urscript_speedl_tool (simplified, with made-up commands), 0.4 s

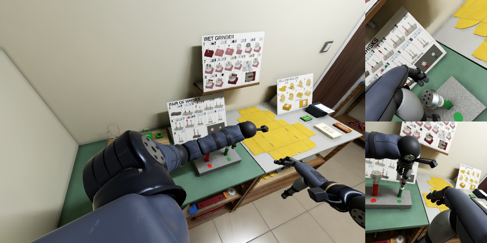R 361 491 239, -24 93 27, 19 -23 95, 96, tips 15 -12 123, 21 106 124, 4 106 125, -13 107 122, -28 104 102. L 268 602 510, 0 100 0, 12 0 -99, 68, tips 15 -5 124, 24 -89 126, 6 -89 126, -10 -40 66, -21 -39 60. Base. Head 61 42. Camera 770, 0 67 75, 100 0 0

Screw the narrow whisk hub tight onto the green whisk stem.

right: speedl(in_tool([0.000, 0.000, 0.000, 0.00, 0.00, 0.00]), a=5)
right: rq_move(0)
right: set_thumb([0.000, 0.000, 0.000])
right: set_index([0.000, 0.000, 0.000])
right: set_middle([0.000, 0.000, 0.000])
right: set_ring([0.000, 0.000, 0.000])
right: set_little([0.000, 0.000, 0.000])
left: speedl(in_tool([0.000, 0.000, 0.000, 0.00, 0.00, 0.00]), a=5)
left: rq_move(110)
left: set_thumb([0.000, -0.013, 0.000])
left: set_index([0.000, 0.015, 0.000])
left: set_middle([0.000, 0.016, 0.000])
left: set_ring([0.000, 0.000, 0.000])
left: set_little([0.000, 0.000, 0.000])
set_base([0.000, 0.000, 0.000])
set_head([0.00, 0.00])
